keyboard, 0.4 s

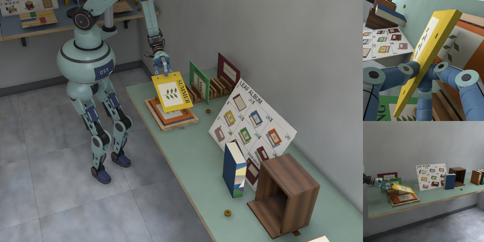R -82 1046 1745, 25 35 -90, -9 94 34, 1, tips 0 -12 145, 5 4 144, -4 4 145. Base. Camera 1198, 0 61 79, 100 0 0

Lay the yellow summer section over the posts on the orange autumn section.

> a14 f40 s9 k6 l1 z36
